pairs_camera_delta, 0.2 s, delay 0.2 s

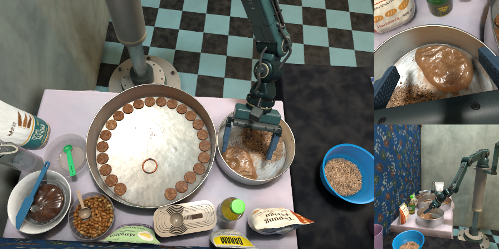R 162 70 711, -14 91 39, -98 -18 5, 110. Camera 1262, 2 -38 -93

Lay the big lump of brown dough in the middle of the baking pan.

position x=-2 y=+22 z=+50 rotation rx=-0.1 ry=+0.0 rz=-0.1
